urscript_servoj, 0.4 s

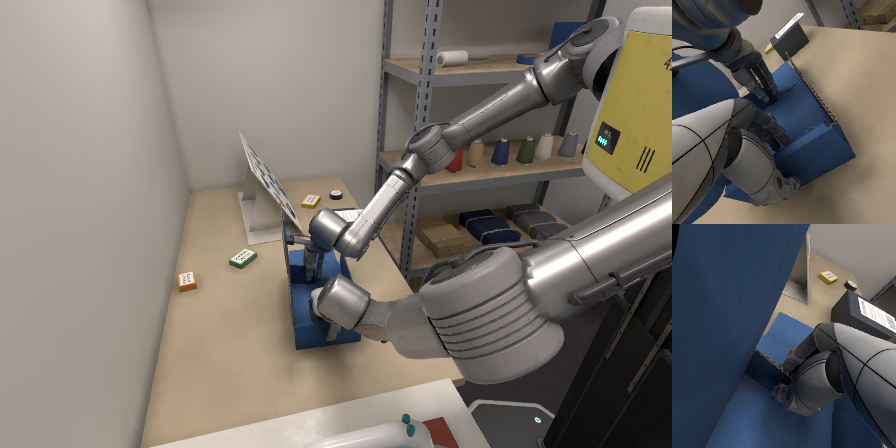R joints 48 24 -76 65 31 -82 145, 693 -206 34, 14 13 -98, 19 -98 -10, 0, tips 18 44 133, 24 57 135, 7 56 135, -11 47 129. L joints 61 29 -107 77 29 -7 39, 617 -4 45, 10 -5 -99, -32 94 -8, 45, tips 15 -26 133, 25 -86 135, 7 -87 135, -11 -85 131. Torso joints 913. Base. Camera 543 615 700, 8 -86 -51, -100 -8 0
servoj([0.8376, 0.4186, -1.3321, 1.1328, 0.5396, -1.4395, 2.5266]) # right
rq_move(255) # right
set_thumb([0.018, 0.044, 0.133]) # right
set_index([0.024, 0.057, 0.135]) # right
set_middle([0.007, 0.056, 0.135]) # right
set_ring([-0.011, 0.047, 0.129]) # right
servoj([1.0692, 0.5099, -1.8679, 1.3483, 0.5144, -0.1172, 0.6768]) # left
rq_move(144) # left
set_thumb([0.015, -0.026, 0.133]) # left
set_index([0.025, -0.086, 0.135]) # left
set_middle([0.007, -0.087, 0.135]) # left
set_ring([-0.011, -0.085, 0.131]) # left
set_torso([0.913])
set_base([0.000, 0.000, 0.0000])

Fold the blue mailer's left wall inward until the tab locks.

servoj([0.8342, 0.4080, -1.3376, 1.1099, 0.5469, -1.4254, 2.5183]) # right
set_thumb([0.021, 0.078, 0.115]) # right
set_index([0.020, 0.033, 0.122]) # right
set_middle([0.006, 0.043, 0.128]) # right
set_ring([-0.011, 0.047, 0.128]) # right
servoj([1.0907, 0.4996, -1.9022, 1.3425, 0.5372, -0.1379, 0.6863]) # left
rq_move(167) # left
set_thumb([0.015, -0.030, 0.133]) # left
set_index([0.025, -0.079, 0.136]) # left
set_middle([0.007, -0.083, 0.135]) # left
set_ring([-0.011, -0.084, 0.131]) # left
set_base([0.000, 0.000, -0.0001])
